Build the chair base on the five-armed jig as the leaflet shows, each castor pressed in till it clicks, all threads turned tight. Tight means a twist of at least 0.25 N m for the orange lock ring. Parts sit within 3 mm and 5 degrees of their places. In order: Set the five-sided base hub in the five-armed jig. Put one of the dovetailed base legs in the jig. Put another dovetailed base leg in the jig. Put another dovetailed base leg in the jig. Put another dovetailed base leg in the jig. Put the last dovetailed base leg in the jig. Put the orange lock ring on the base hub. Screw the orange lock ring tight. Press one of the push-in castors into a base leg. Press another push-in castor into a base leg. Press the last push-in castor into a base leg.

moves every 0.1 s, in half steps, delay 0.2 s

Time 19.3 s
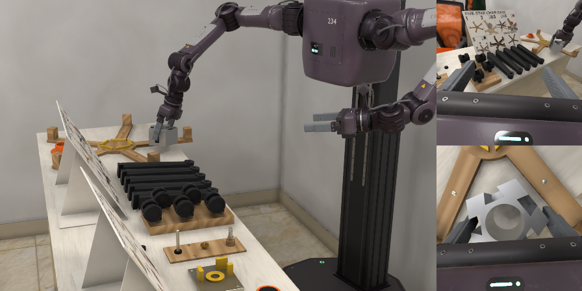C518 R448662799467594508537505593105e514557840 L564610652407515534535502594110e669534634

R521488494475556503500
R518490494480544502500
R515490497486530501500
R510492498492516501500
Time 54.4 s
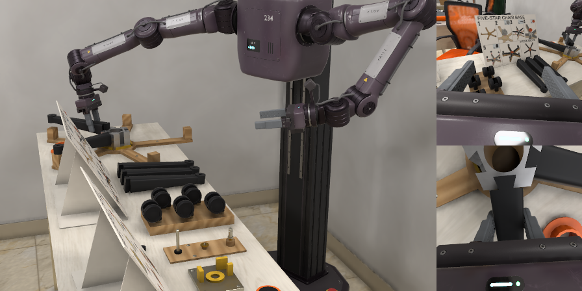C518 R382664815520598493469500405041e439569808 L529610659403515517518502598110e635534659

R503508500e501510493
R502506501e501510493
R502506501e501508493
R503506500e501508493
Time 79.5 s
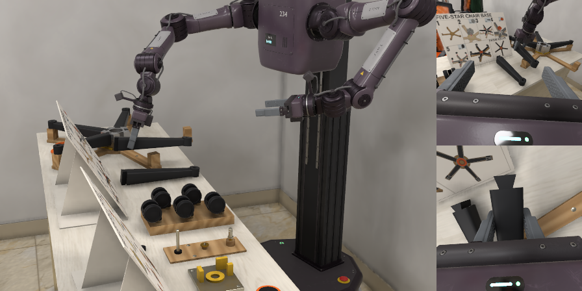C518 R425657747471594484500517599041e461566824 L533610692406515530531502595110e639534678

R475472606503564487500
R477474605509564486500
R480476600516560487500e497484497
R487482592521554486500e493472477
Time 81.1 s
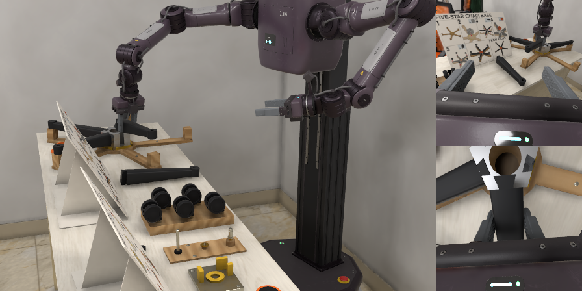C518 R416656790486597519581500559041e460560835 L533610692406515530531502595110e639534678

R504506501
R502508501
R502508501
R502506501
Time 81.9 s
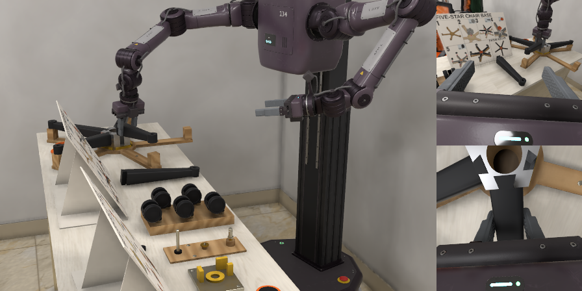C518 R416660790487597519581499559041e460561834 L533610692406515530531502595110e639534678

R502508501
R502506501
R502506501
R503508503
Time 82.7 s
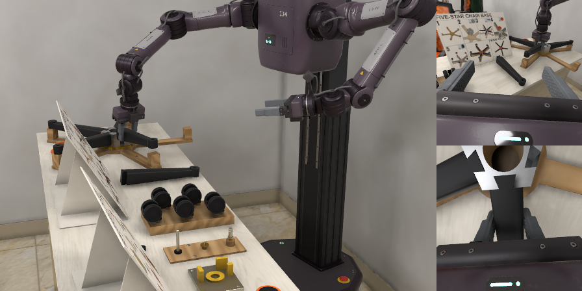C518 R416665790487597519581499559041e460564833 L533610692406515530531502595110e639534678

R502508501
R502508501
R502506501
R502506501
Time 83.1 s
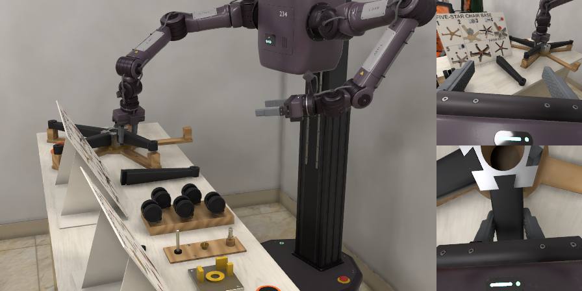C518 R416667790487597519581499559041e460565832 L533610692406515530531502595110e639534678

R503508503
R503508503
R502506501
R502502501
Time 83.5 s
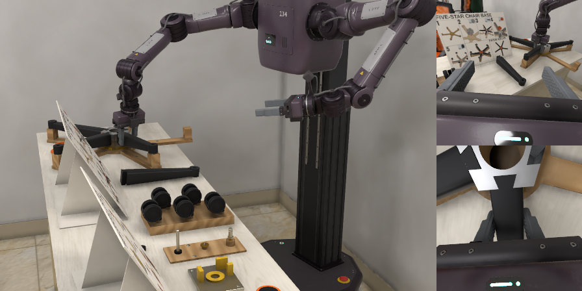C518 R416670790487597519580499559041e461567831 L533610692406515530531502595110e639534678

R502502501
hold
hold
R502498501
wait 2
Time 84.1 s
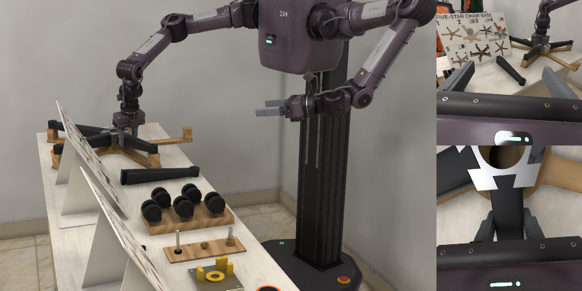C518 R416670790487597519581499559041e461567831 L533610692406515530531502595110e639534678

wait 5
R502498501500500500517
hold
hold
hold
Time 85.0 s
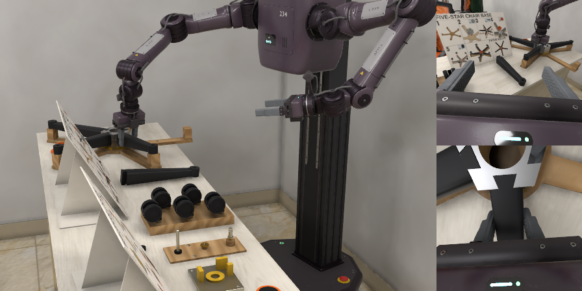C518 R416670790487597519581499559041e461567831 L533610692406515530531502595110e639534678

hold
hold
R502496504
R500482503
R502464501499500502500
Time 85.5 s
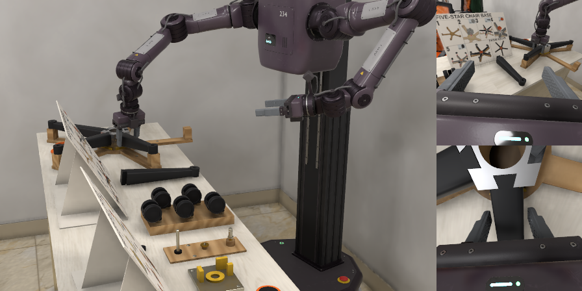C518 R416670790487597519581499559058e461567831 L533610692406515530531502595110e639534678

R503444500499498502500
R505434491497490500500
R510442469490472502500
R517458444483452505500
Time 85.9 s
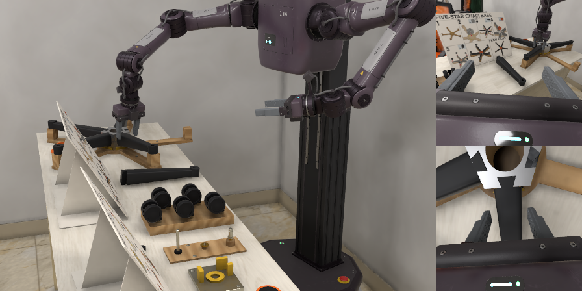C518 R416658789485597517578501562058e460561835 L533610692406515530531502595110e639534678

R523476421481432510500
R530490403480420515497
R537494394486420517500e499492486
R543494390495428516500
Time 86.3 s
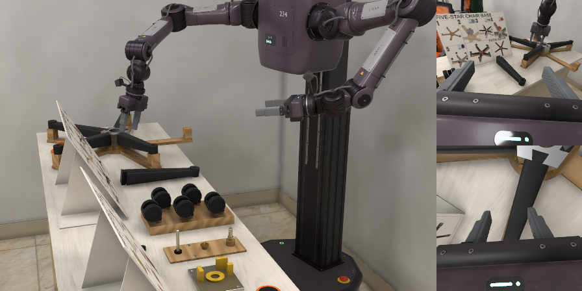C518 R420653775477597498547513587058e460558840 L533610692406515530531502595110e639534678

R546494390504438511500
R547496394511448509500
R549496395512456510500
R551496400512466510500
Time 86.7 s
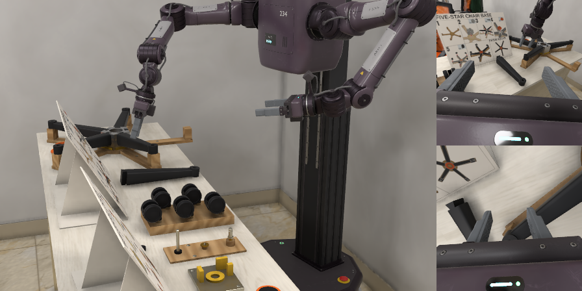C518 R429652750473595483496516599055e460557832 L533610692406515530531502595110e639534678

R549496405512476510500
R542502413511486512500e536500390
R527520432508492509500
R509534454505496507500
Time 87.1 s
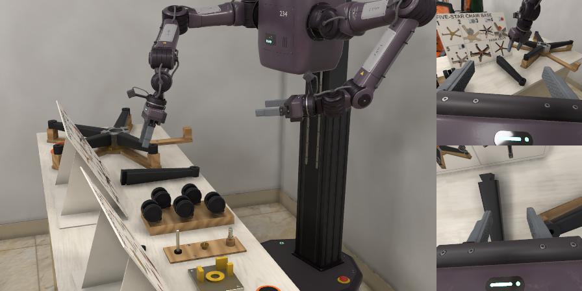C518 R440651728469594486471505596055e463557809 L533610692406515530531502595110e639534678

R496536479
R491528495
R493514502
hold
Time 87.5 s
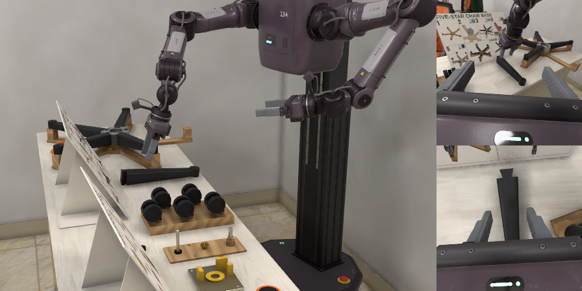C518 R441658718466593489469500595055e470561794 L533610692406515530531502595110e639534678

hold
hold
R496512499
R490528497
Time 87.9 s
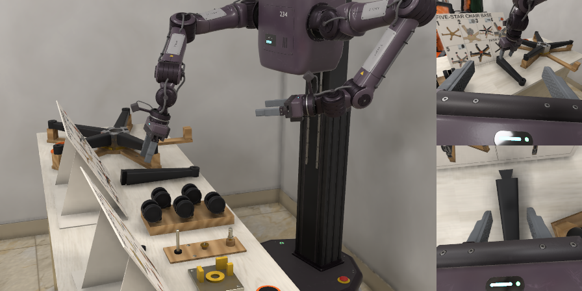C518 R441660718466593488469500595055e470562793 L533610692406515530531502595110e639534678

R487540497
R484544497
R485544496
R487540497
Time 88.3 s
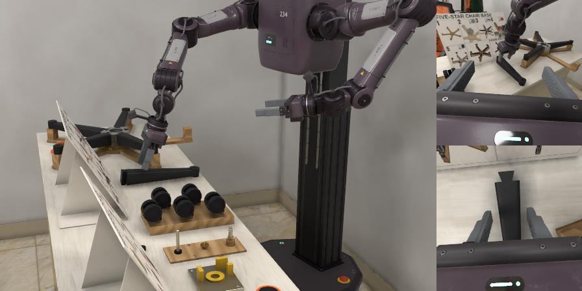C518 R438667717466593489469500595055e472566791 L533610692406515530531502595110e639534678

R487534500
R490528500
R494514501
hold
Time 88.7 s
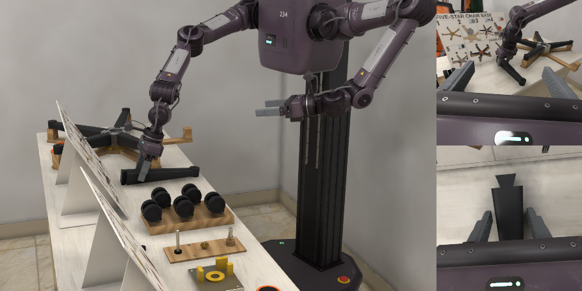C518 R435676716466593489469500595055e477573787 L533610692406515530531502595110e639534678

hold
R502498504500500503474
hold
R503498503500500500500
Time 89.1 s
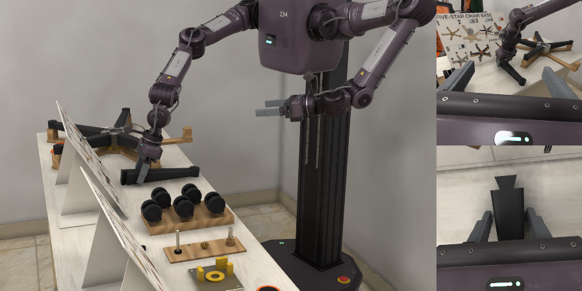C518 R434677716465593488469500595055e479575786 L533610692406515530531502595110e639534678

hold
hold
hold
hold
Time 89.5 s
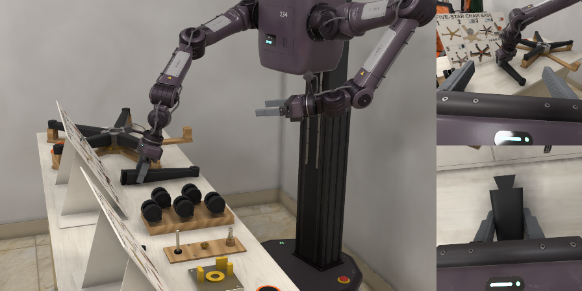C518 R434677716465593489469500595042e479575785 L533610692406515530531502595110e639534678

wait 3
R502498504
hold
hold
R502480504
R502460504
R501440506498502499500
R504428511
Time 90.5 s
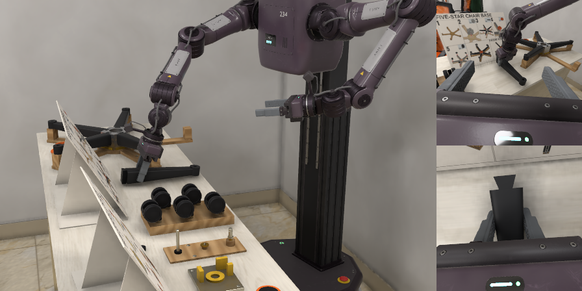C518 R435674716465593489469500595041e478574786 L533610692406515530531502595110e639534678

R505424525494502495500
R507428542489504491500
R513438570487506487500
R519448590486510486500e455466615
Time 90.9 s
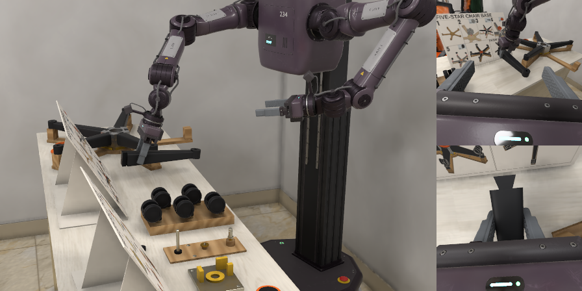C518 R435660719466593486470504595041e470564794 L533610692406514530531502595110e639534678

R523468604489512488500e467478620
R524484607492512491500e482486607
R521492597496512492500
R520492583498512493500
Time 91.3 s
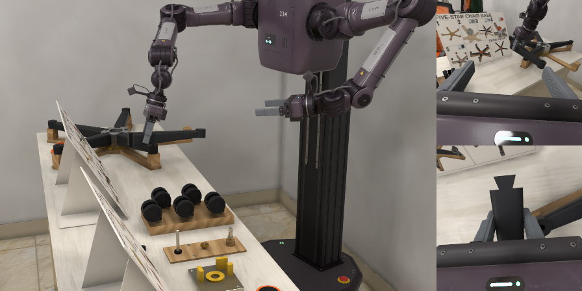C518 R440650739473594479478515596041e461557819 L533610692406515530531502595110e639533678

R513492563498508496500
R510494544500506497500
R505496525
hold
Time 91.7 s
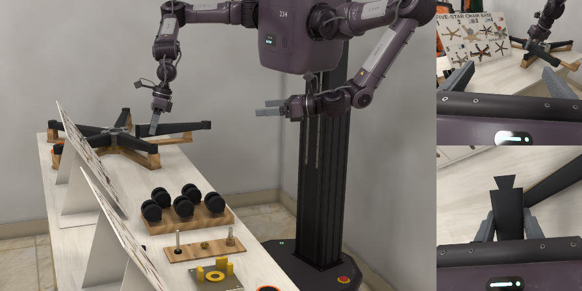C518 R443649755474594479486518597041e460555838 L533610692406515530531502595110e639534678

hold
R502498501500500497500
hold
hold
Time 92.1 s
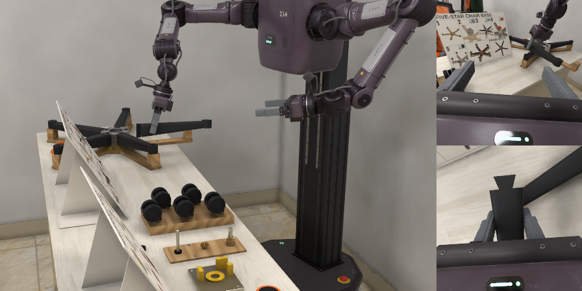C518 R443649757475595480487518598041e460555840 L533610692406515530531502595110e639534678

hold
B499494505
B499483514
B498471524
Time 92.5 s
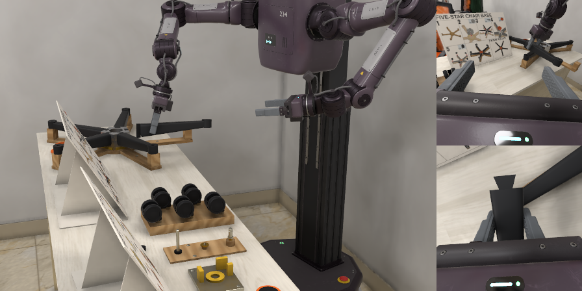C518 R443649757475595479487518598041e460555840 L533610692406515530531502595110e639534678

B497461532
B497452539
B497446545
B497441549
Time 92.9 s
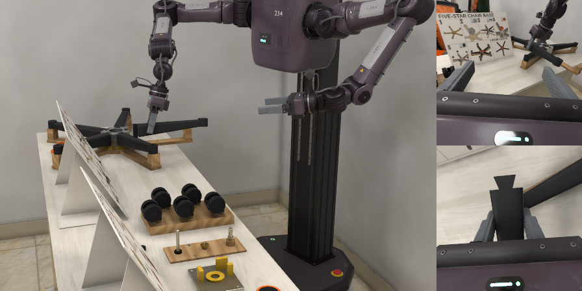C518 R440649758477595478479518596041e451555843 L535610701404514522523502597110e640534692

B497438551
B497438552
B497439550
B497443547
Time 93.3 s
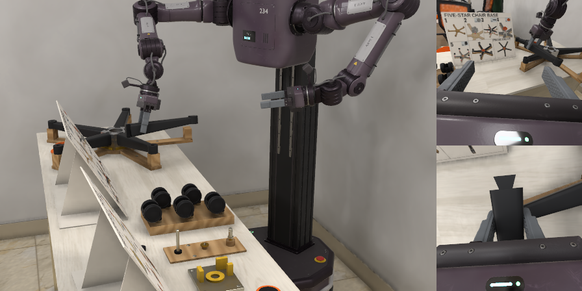C518 R433649759481595474465518592041e432555844 L535610717401515507508502600110e641534724

B497450542
B497458535
B498467527
B498478519
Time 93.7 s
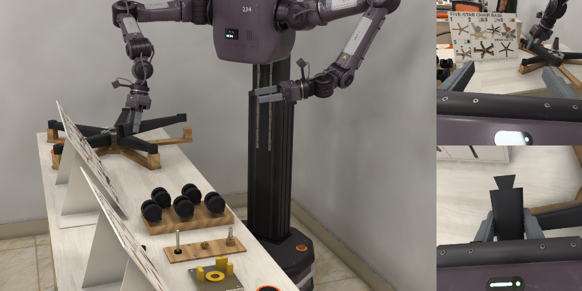C518 R425649760485595472452518586041e412555843 L532610733401515493494502600110e637534755

B499490509
hold
hold
hold
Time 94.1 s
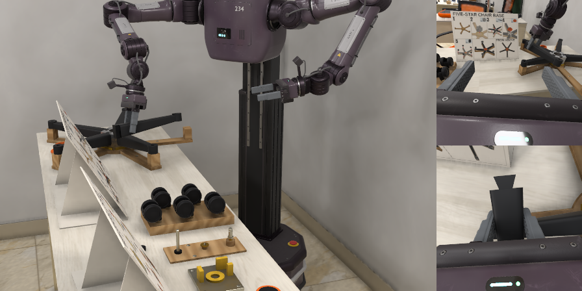C518 R423649759486595471448518584041e404555842 L531610738402515489489502599110e634534768

hold
hold
hold
hold
